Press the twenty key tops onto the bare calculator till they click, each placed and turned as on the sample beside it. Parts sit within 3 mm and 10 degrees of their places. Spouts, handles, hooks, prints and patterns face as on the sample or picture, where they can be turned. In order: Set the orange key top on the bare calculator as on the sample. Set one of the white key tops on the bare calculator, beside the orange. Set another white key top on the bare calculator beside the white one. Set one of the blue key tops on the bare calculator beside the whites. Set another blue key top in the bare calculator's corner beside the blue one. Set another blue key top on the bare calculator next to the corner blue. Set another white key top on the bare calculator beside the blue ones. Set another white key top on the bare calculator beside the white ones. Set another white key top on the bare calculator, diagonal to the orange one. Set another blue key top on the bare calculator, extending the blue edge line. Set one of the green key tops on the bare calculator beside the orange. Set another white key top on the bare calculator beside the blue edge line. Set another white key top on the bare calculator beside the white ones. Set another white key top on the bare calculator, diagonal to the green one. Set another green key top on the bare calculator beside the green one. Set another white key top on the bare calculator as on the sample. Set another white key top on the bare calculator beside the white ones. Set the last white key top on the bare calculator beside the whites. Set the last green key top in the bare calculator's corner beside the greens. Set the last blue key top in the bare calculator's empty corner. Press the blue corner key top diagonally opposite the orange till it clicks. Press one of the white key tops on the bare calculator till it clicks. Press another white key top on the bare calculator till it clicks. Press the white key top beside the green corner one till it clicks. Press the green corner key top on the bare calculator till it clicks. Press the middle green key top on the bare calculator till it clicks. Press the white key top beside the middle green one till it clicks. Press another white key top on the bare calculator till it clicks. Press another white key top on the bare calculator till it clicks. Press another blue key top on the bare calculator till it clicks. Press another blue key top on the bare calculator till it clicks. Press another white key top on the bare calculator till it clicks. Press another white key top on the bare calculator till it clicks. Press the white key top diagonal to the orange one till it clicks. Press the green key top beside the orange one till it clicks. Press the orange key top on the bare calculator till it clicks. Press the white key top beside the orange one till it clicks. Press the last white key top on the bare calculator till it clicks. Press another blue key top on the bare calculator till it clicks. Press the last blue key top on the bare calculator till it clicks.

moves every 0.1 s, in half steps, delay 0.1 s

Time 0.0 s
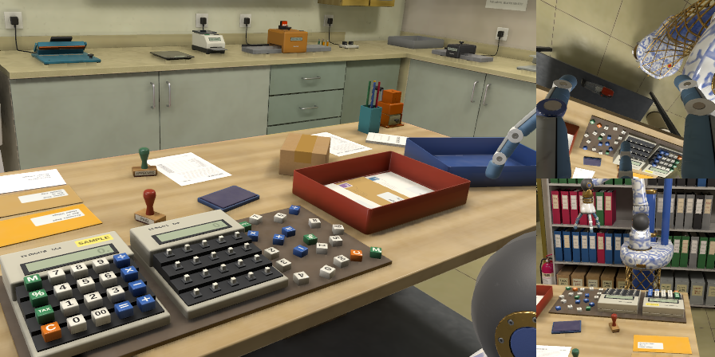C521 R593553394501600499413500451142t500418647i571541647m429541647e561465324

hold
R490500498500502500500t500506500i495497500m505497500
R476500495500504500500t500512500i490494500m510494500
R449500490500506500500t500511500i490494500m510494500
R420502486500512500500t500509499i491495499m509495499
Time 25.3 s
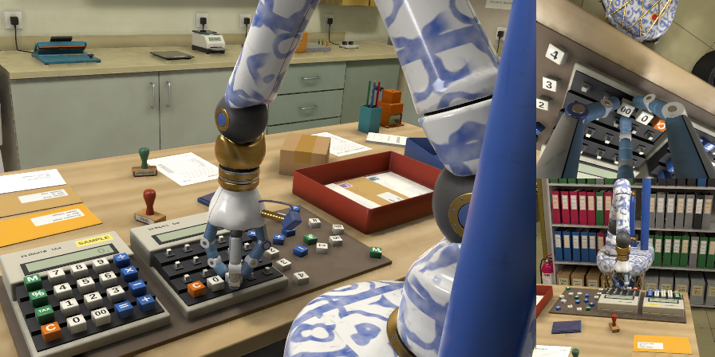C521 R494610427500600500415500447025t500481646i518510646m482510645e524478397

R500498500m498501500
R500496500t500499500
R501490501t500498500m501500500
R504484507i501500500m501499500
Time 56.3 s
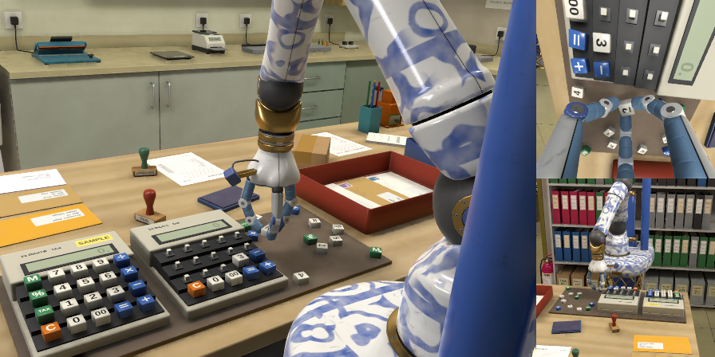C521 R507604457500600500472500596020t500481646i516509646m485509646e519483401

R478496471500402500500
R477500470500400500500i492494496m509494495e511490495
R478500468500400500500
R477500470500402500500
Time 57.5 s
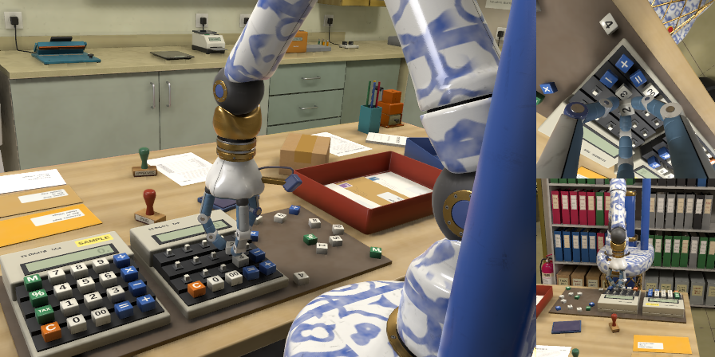C521 R492602438500600500444500417020t500481646i516508646m485509646e529477400

R490500487500454500500e497500497
R493506493500474500500
R499510499
R500506500
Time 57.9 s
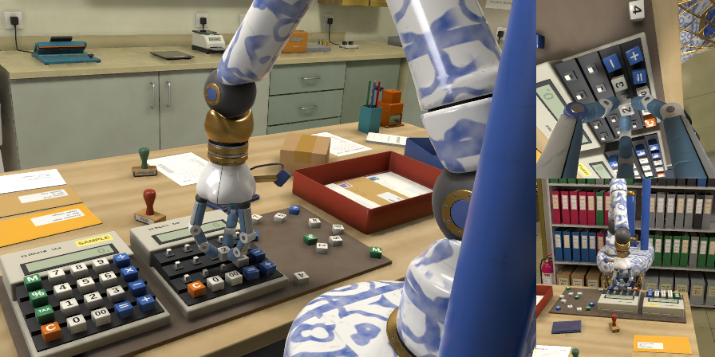C521 R489603434500600500480500402020t500481646i516508646m485508646e529477400

hold
hold
hold
R501506501
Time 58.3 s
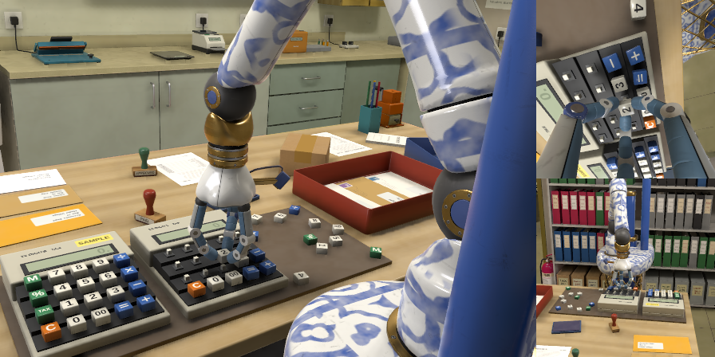C521 R489604434500600500480500402020t500481646i516508646m485508646e528478401

R501512501
R501514501
R500512500t500506498i494496497m506495497
R500508500t500502499i498498499m502498499
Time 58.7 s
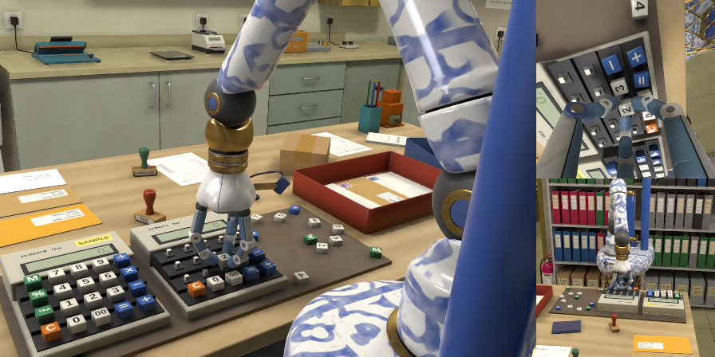C521 R490606434500600499480499402020t500481646i516508646m485508646e527479402

R500506500t500501500i499500500m501500500
Rt500501500m501500500
hold
hold
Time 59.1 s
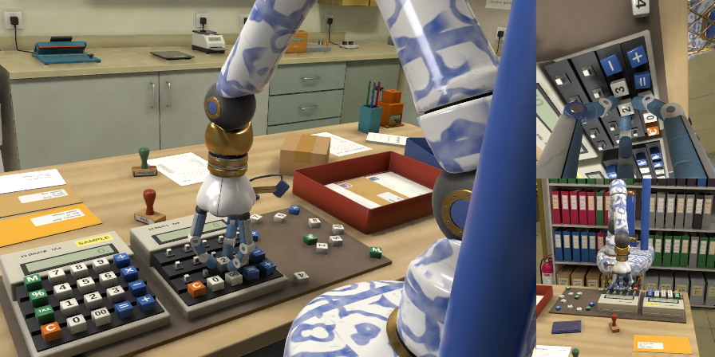C521 R489607434500600500480500402022t500480646i516509646m484509647e527479403

Rt500502499
Rt500498499i503501499m498501499
R500498500t500497499
Rt500497499i503501499m498501499
R500498500t500499500i502501500m497502500
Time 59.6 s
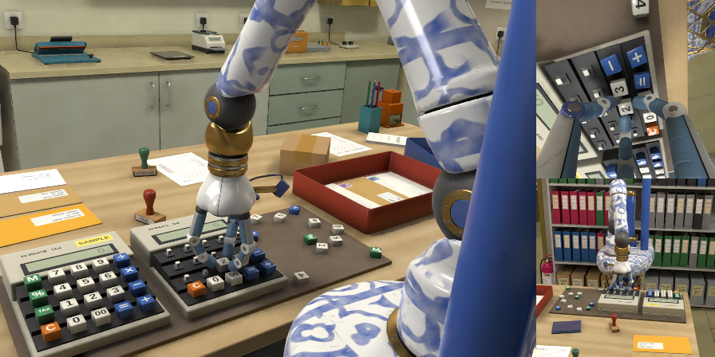C521 R489607434500600500480500402026t500478645i518510645m483510646e527479403

R500498500t500500501i502501501
R500496500t500500501i501501501
R503490503500504500500i501501501
R508478506500512500500
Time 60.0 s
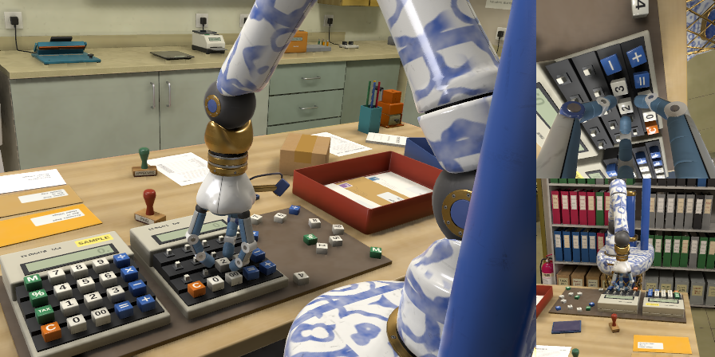C521 R489606434500600500480500402030t500477646i520511646m480511646e527479402

R518474513500524500500t500499500
R531480523500540500500
R542488535500558500500
R553496543499574499500
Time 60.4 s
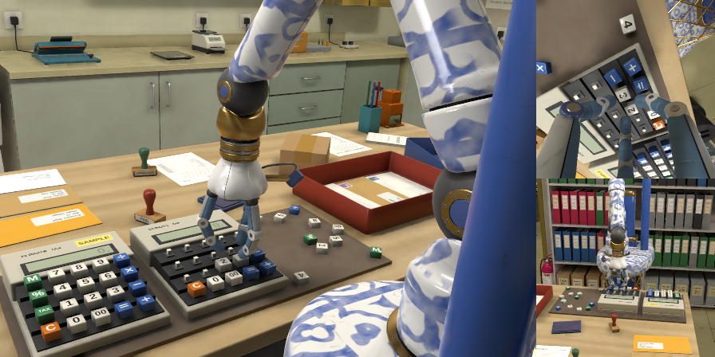C521 R495602438499600500457500410031t500476646i521511646m480512646e530477400

R563500548499588499500
R568500554500596500500
R572500555501598499500
R571500554500598497500
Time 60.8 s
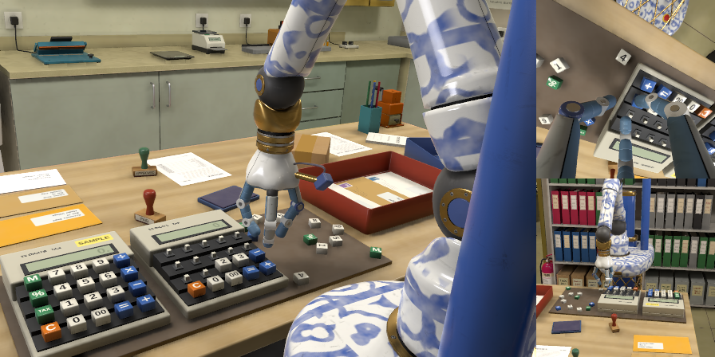C521 R509602449499600500409499458031t500476646i521511646m480512646e533476402

R570500555499598499500
R568500554500594500500e495510518
R563500548500586500500
R550500541501572499500
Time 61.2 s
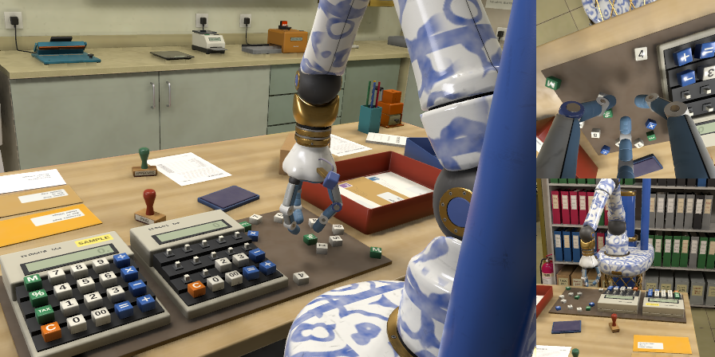C521 R525602460500600500404500530031t500476646i521511646m480512646e534478406

R539510532501554499500
R529528522500538500500
R518540513500524500500
R506540506
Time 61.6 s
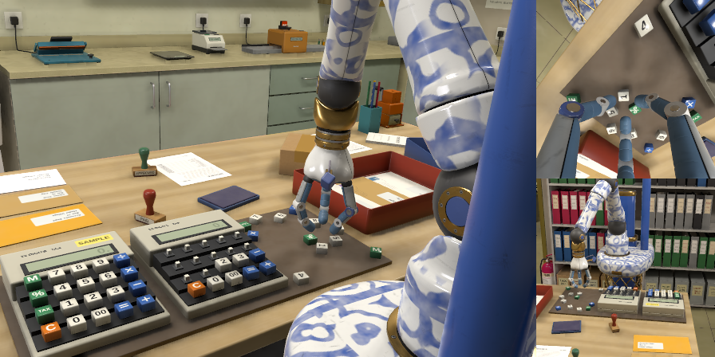C521 R533606466500600500422500563031t500476646i521511646m480512646e533482412

R500528500501502499500
hold
hold
hold
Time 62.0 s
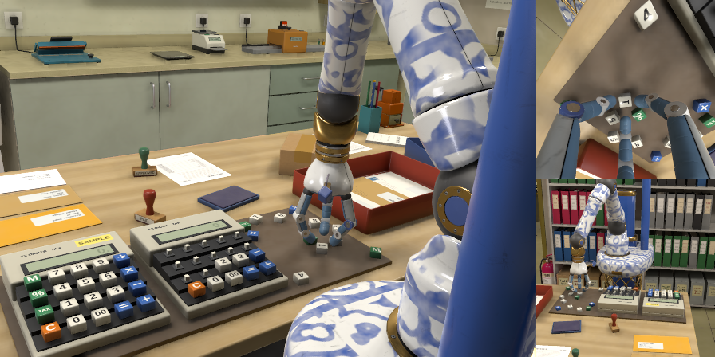C521 R533611467500600500424500565031t500476646i521511646m480512646e532485415

hold
R500510500500498500500
R499518501500496500500
R500520503
R500518500t500502500i498499500m501499500
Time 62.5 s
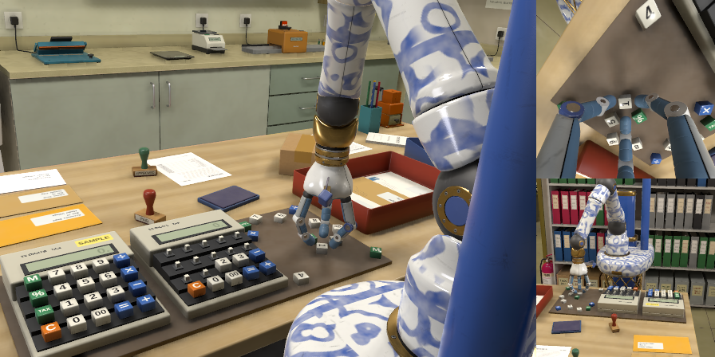C521 R533613467500600500423500564031t500476646i521511646m480512646e532486417

R500512500t500504500i496498500m503498500
R500508500
Rt500504500i496498500m503498500
Rt500504500i496498500m503498500
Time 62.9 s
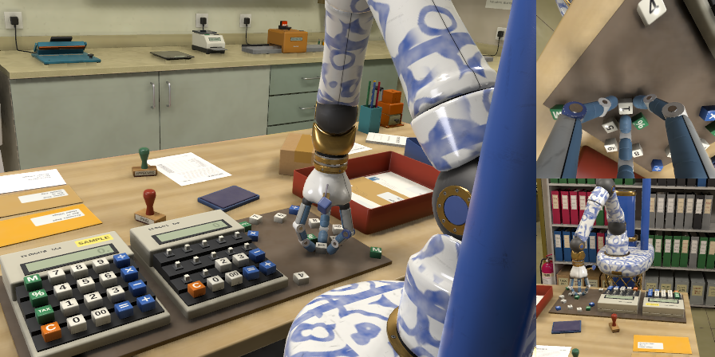C521 R533616467500600500423500564025t500479646i518510646m482510646e531488419

Rt500499500i501500500m503498500
Rt500502499i497497498m502499499
R499498499500498500500t500506497i492495496m506497497
R494482494500490500500
R486464488500480500500
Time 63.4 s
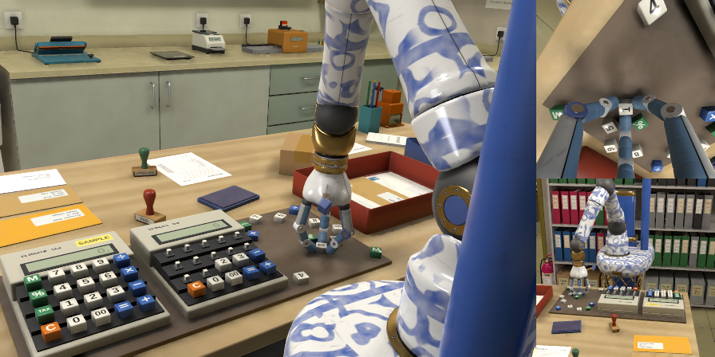C521 R533616467500600500423500564022t500480646i517510646m485509646e531487419

R471448475500462500500i493494497
R455442465500444500500
R440454455500426500500t500506498i493494496
R432474446500410500500t500507497i492493495m506497497
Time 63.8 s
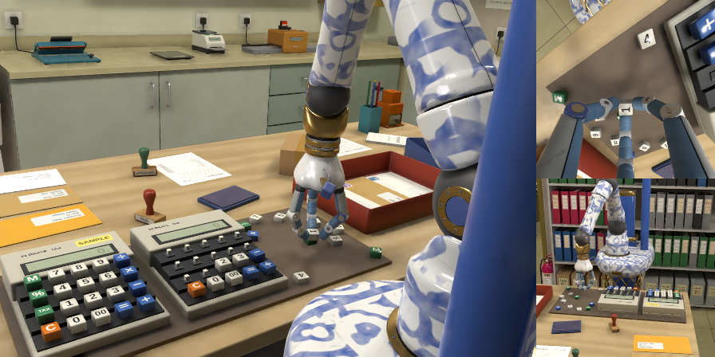C521 R526605462500600501408500539020t500481646i515510646m485508645e533480410

R425490442500404500500t500508497i491492495m507496497
R423498440499402499500e488494476
R423500440499400499500i491492495m507496497e485496481
R423500440499400501500e489498486
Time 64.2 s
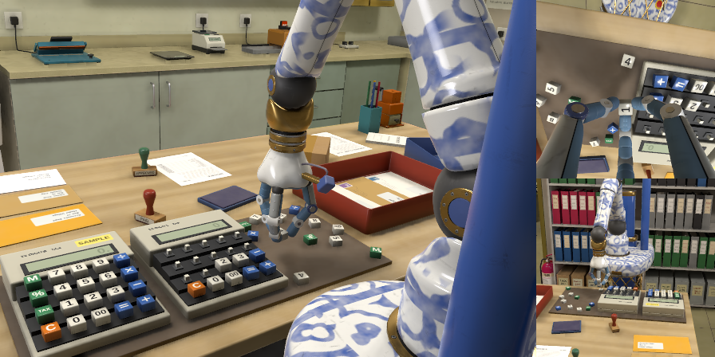C521 R510602450501600501405501469019t500481646i515509646m486508645e532477403

R423500440499402501500e487500490
R425500442499404501500e486502491
R433500448499414501500
R444498456501426501500
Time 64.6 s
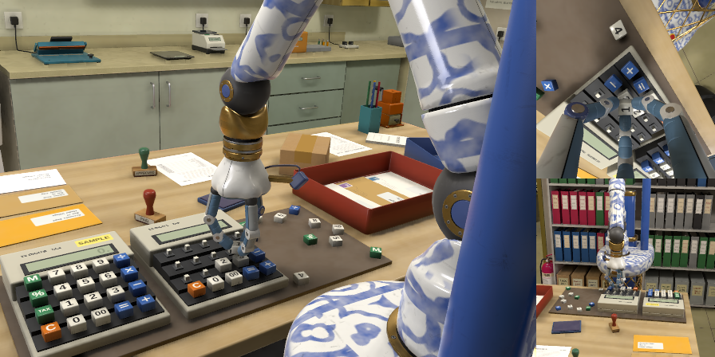C521 R493602437501600500453500412019t500481646i515509646m486507645e529477400

R460498467501446501500
R474500478499464501500
R487506490499482501500t500507497i493492496m505498498
R494510497t500506498i494493497m504499499
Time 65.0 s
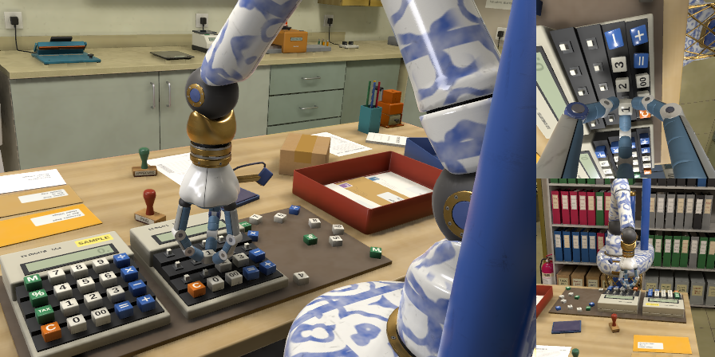C521 R483602430500600500495500400019t500481646i515509646m486507645e527478399

R499508499
R500502500500500500500i494493496
Rm503498498
hold
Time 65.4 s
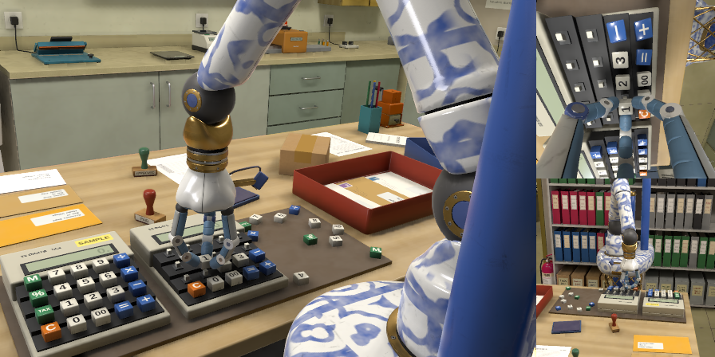C521 R482604429500600500498500400020t500481646i516509647m486508646e526479400

R501500501
R501506501500492500500
R501512501501486499500
R501514501501490499500
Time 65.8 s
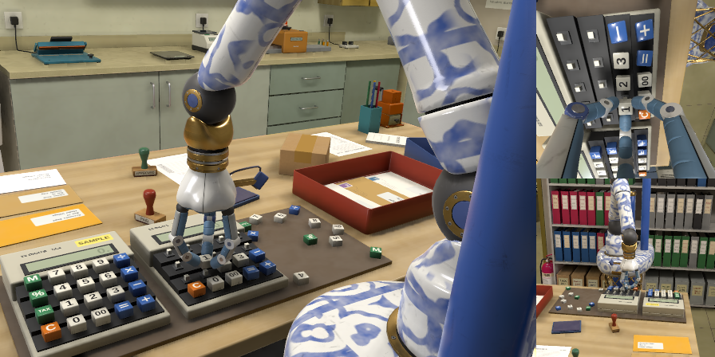C521 R483604430500600500501500400020t500481646i516509646m486508645e526479400

R501514501t500505498i495495497m502499499
R500512500t500502499i498498499m501500500
R500508500t500499500i501500500m499500500
hold
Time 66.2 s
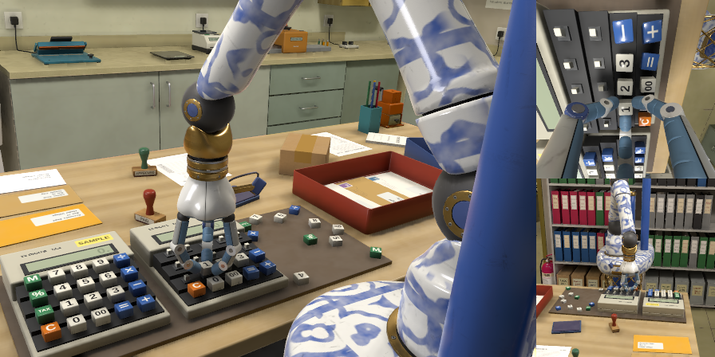C521 R483607430501600501505501400021t500481646i516509646m485508645e524480402

hold
Rm501500500
Rt500501500
Rt500498500i503502500m498501500
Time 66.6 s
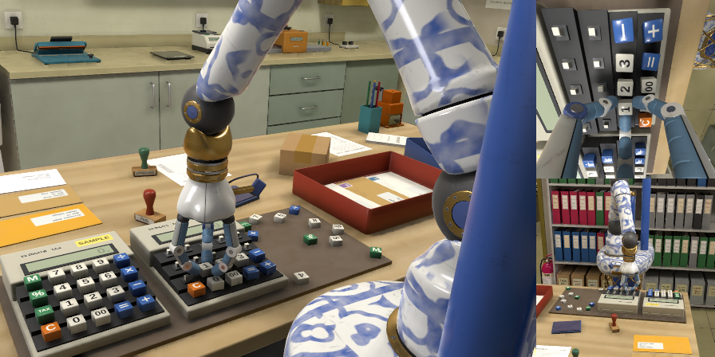C521 R483608430501600501505501400022t500479647i517509646m484508646e524480402

Rt500497499i504502500m497502499
R500498500t500497499i504502500
Ri504502501m498501500
R500498500i504502501
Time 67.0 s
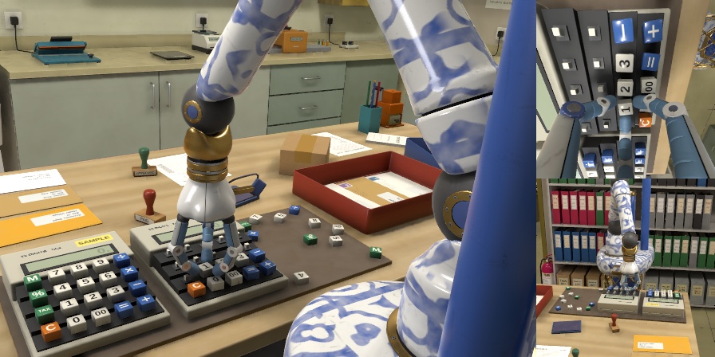C521 R483607430501600501505501400027t500477646i519510646m482510645e524480402

R501498499t500500501i503502501
R500496500
R501488504500502500500
R505480511500508500500i501501501
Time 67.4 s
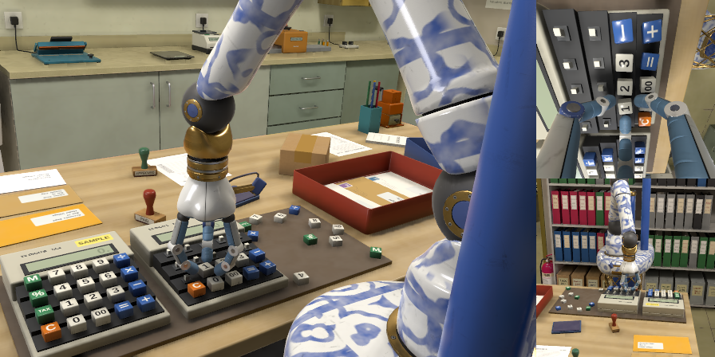C521 R483607430501600501505501400030t500476647i521511646m481510645e524480402

R513472534500522500500i499500500m499501501
R523468561499538501500
R532476588499554501500m498501501
R540486611500568500500
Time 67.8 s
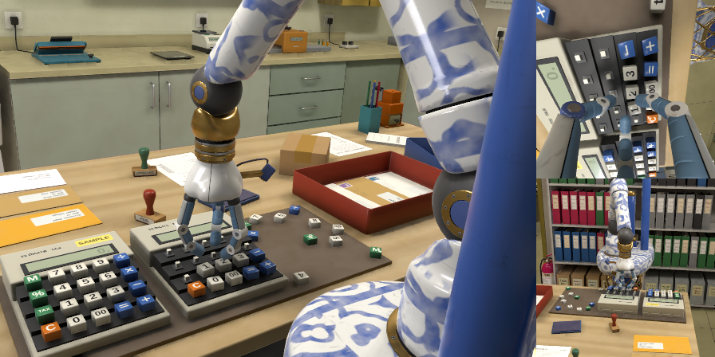C521 R486601437500600500488500401031t500476647i521512647m481511646e528479402

R544494621500574500500
R543502620500574500500
R539516607500566500500
R532528588500554500500
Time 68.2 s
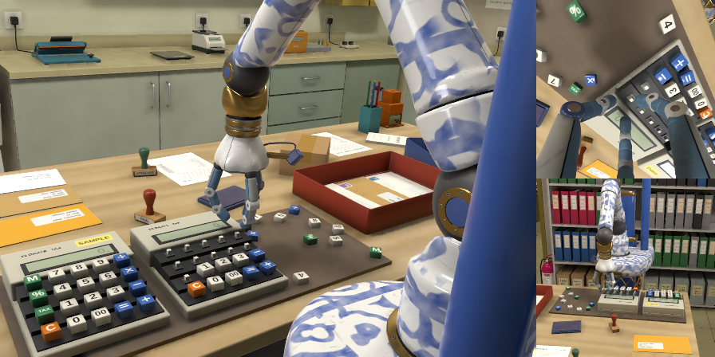C521 R495600462500600500439500421032t500476647i521512647m480511646e529483411

R521538557501536499500
R512544530503520500500e483530525
R504536510
R500524503
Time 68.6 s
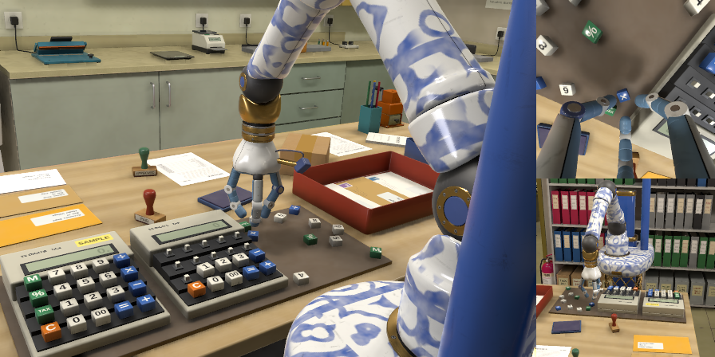C521 R501608476500600499418500443032t500476647i521512647m480511646e527492421

hold
R499502499500500500500
hold
hold
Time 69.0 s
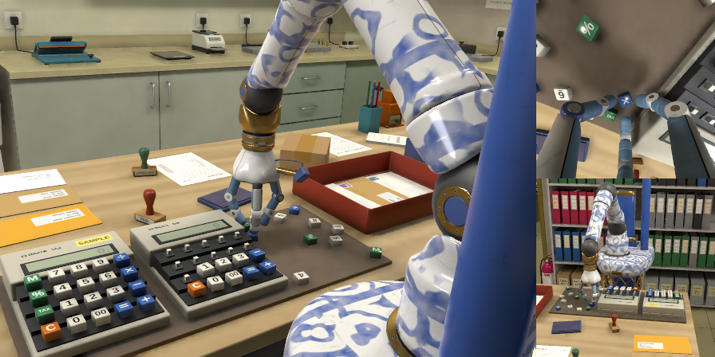C521 R501611476500600500418500443032t500476647i521512647m480511646e526493422

R501510499
R500518497500498500500
R499520499
R500518500t500503500i497499500m502499500
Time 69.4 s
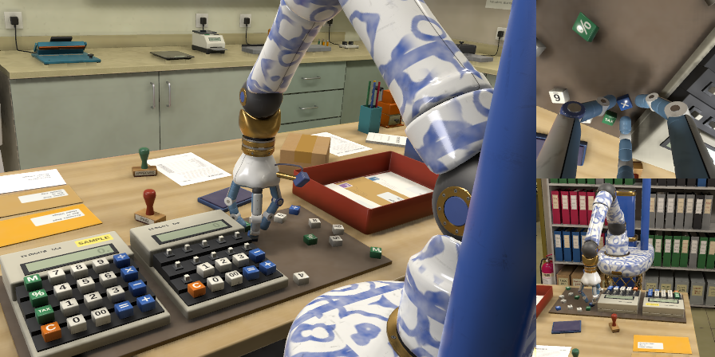C521 R501613476500600500418500442032t500476647i521512647m480511646e526494423

R501512501t500506500i496498500m504498500
R500508500i496498500
Rt500505500i496498500m504498500
Rt500502499i499499499m501499499
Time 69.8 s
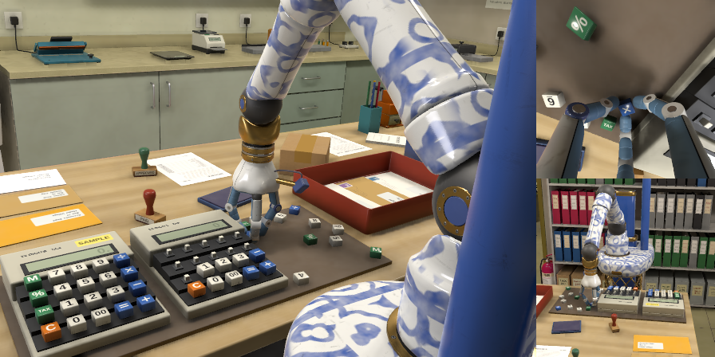C521 R501616476500600500418500442024t500481647i517510647m482510647e525496424

Rt500504498i496498498m505497498
Rt500507496i492495495m509494495
R500498500
R500482500t500505498i495497498m507495497
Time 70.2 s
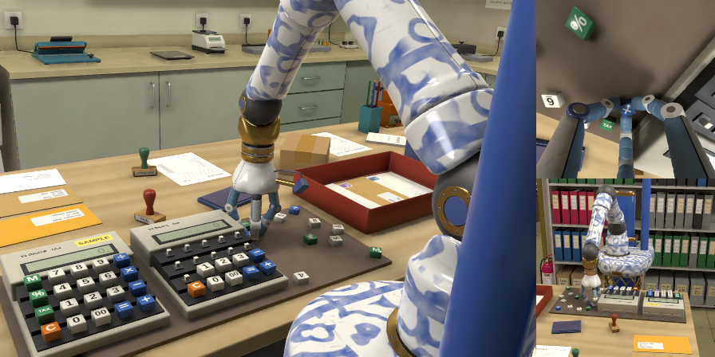C521 R500616476500600500418500442020t500482646i515509645m484510646e525496424

R501464499500502500500i496498499
R500446489500510500500
R498436474500524500500t500506498i495498498m506494497
R497446450500548500500
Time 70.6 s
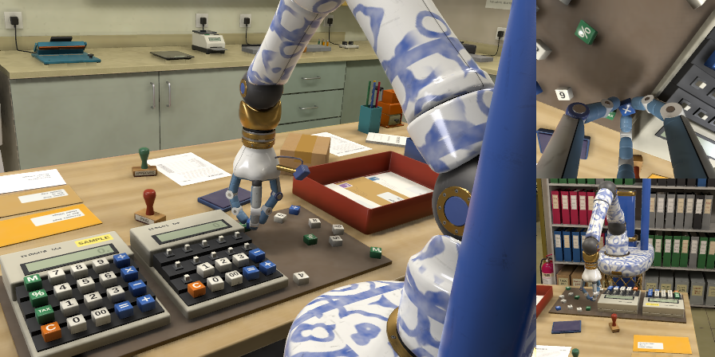C521 R500607474500600500415500447021t500482646i516508646m484510646e526492420

R496466429499568499500t500507497i494498497m507493496
R493484418497580500500i493497497m508493496
R493494415497584500500t500508496i492496497m510492495
R496500432499568499500i493496497
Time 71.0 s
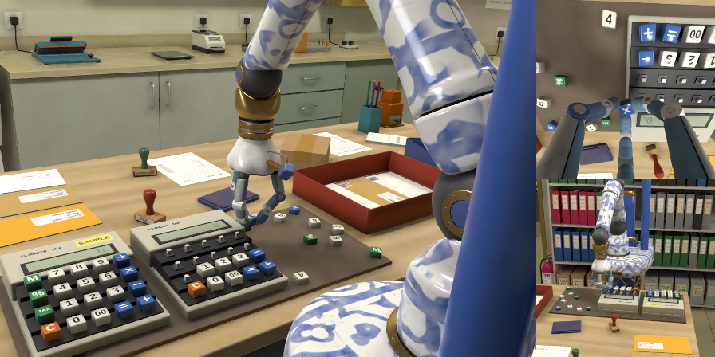C521 R499600459500600501400500498020t500482646i515509645m483510646e526482407

R497502453499546499500e487490466
R499506476499524499500e489498483
R500510492499508499500e493502498
Rt500505498i497499499m506494496e496504504
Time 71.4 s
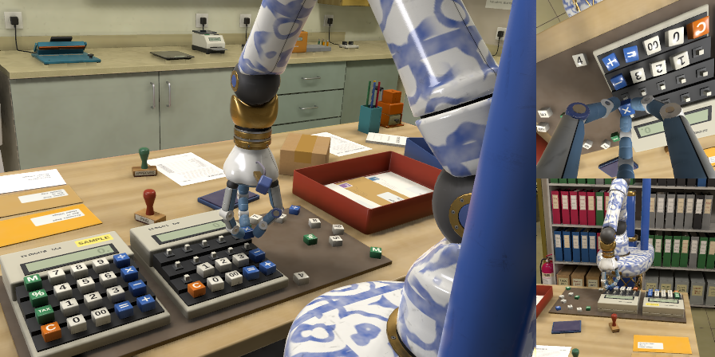C521 R498601450500600501404500528020t500482646i514508645m483510646e523479399

hold
R500500500
Ri496498498
hold
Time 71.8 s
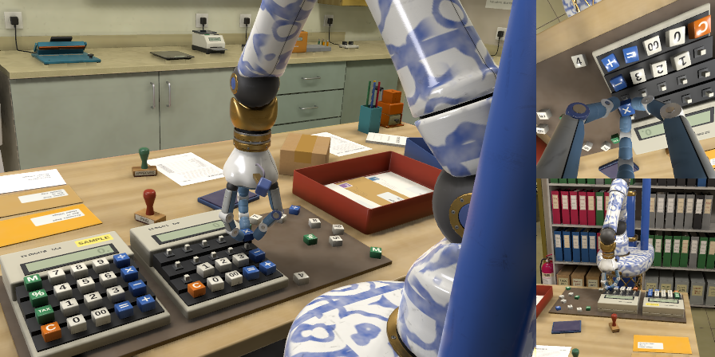C521 R498602450501600500404500528020t500482646i515509646m483510646e523480400

R501504499500502500500
R503512497500504500500
R501516499
R500514500t500504498i497498499m505495498
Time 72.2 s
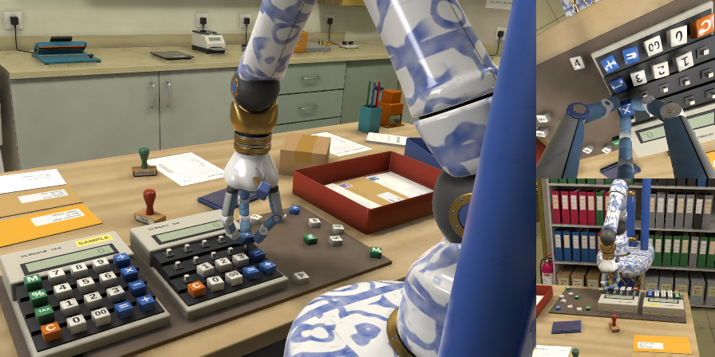C521 R498604450500600500404500529020t500482646i515509646m483510646e522480400

R501510499t500501499i499499499m502498499
R500508500t500499500i500501500m500501500
Rt500501500m500500499
Rt500501500
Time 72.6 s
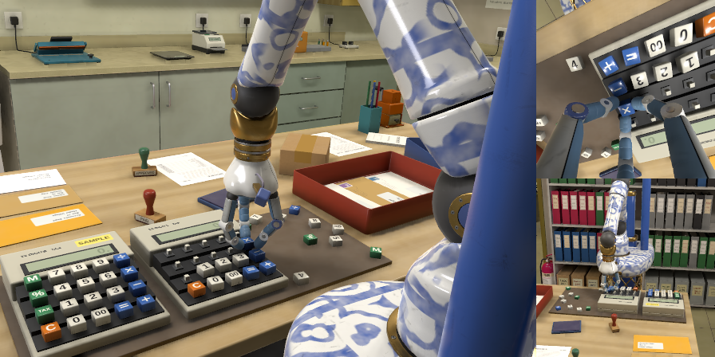C521 R498606450501600500404501529022t500481646i515509646m482510646e521481402

Rm501499500
Ri500499500
R500500500t500498500i502501500m498501500
Rt500496500i504502500m497501500
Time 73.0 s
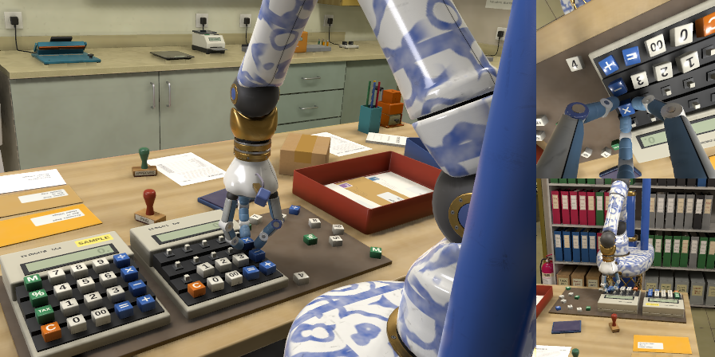C521 R498606450501600500404501529023t500481647i516509646m482510646e521482402

R500498500i503502500m497501500
Rt500497500m499500500
Rm501500500
R500498500m501500500
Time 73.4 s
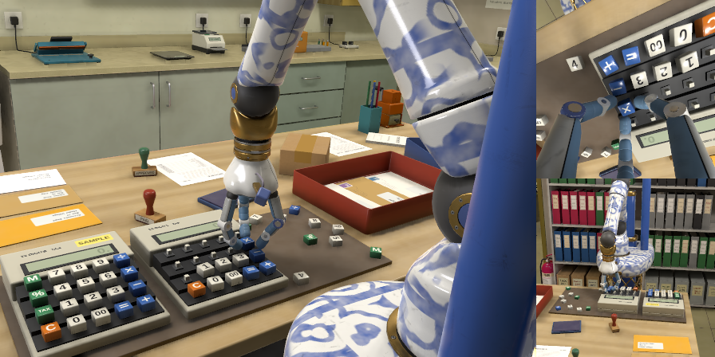C521 R498606450501600500404500529030t500477646i519511646m480511646e521481401

R500494500i501500500m500501500
R500488503500498500500
R501482510500494500500
R498478530500480500500
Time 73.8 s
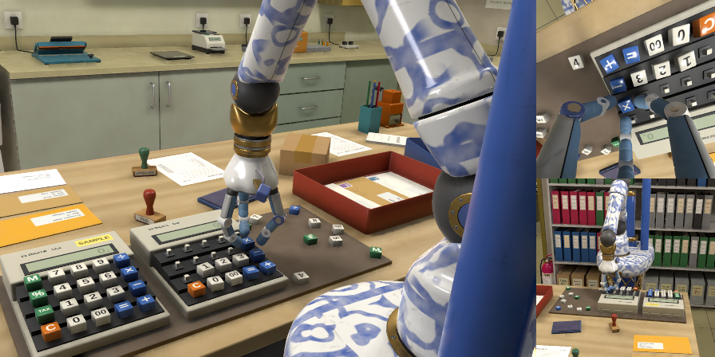C521 R498604450501600500404500528030t500476646i520511646m480512646e522481401

R495478552500462500500
R494488581500442500500
R492498602500426500500
R491510609501422501500
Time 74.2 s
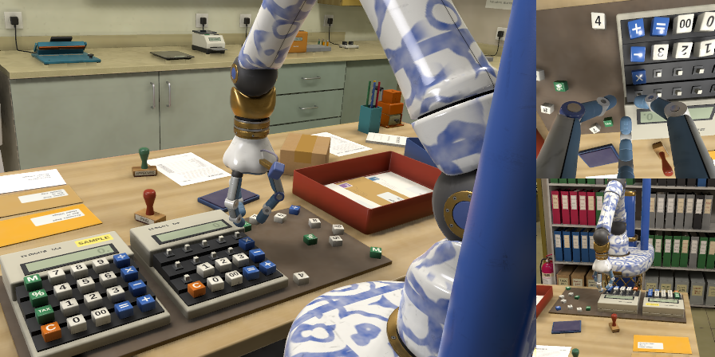C521 R498600464501600500400501494031t500476646i520511646m480512646e524483407

R491522600501428501500
R494536578501446501500e497554561
R496544551501464501500e493546545
R497538525501480501500e497530525
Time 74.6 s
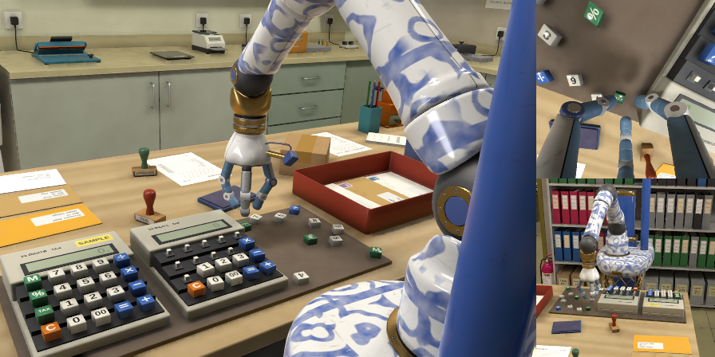C521 R496606484501600499414500448031t500476646i520511646m480512646e524495423

R498524510e497516511
R499510501
R500504497501500501500
hold
